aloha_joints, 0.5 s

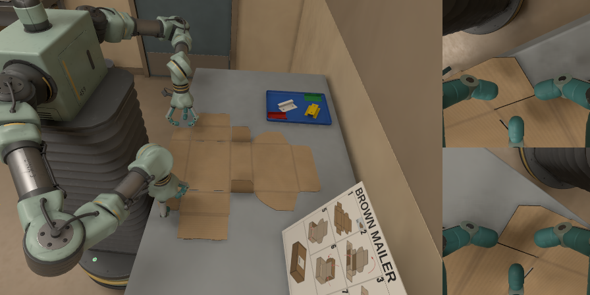R joints 67 54 -90 126 -136 90 132, 365 -208 37, -1 14 -99, -7 99 14, 43, tips 0 -30 132, 25 14 132, -25 15 132. L joints 63 50 -88 132 -144 95 147, 340 173 37, 1 -14 -99, -6 99 -14, 43, tips 0 30 133, 26 -15 132, -26 -15 133. Torso joints 387. Base. Camera 582 -693 802, -7 70 -72, 99 10 0
[1.097, 0.877, -1.531, 2.308, -2.508, 1.662, 2.567, 0.30, 0.000, 0.030, 0.133, 0.026, -0.015, 0.132, -0.026, -0.015, 0.133, 1.165, 0.949, -1.571, 2.202, -2.371, 1.566, 2.306, 0.30, 0.000, -0.030, 0.132, 0.025, 0.014, 0.132, -0.025, 0.015, 0.132, 0.387, 0.000, 0.000, 0.000]

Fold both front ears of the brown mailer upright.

[1.017, 0.830, -1.555, 2.235, -2.580, 1.612, 2.578, 0.31, 0.000, 0.030, 0.133, 0.026, -0.015, 0.133, -0.026, -0.015, 0.133, 1.082, 0.905, -1.588, 2.141, -2.437, 1.509, 2.327, 0.31, 0.000, -0.029, 0.132, 0.025, 0.014, 0.132, -0.026, 0.015, 0.132, 0.387, 0.000, 0.000, 0.000]
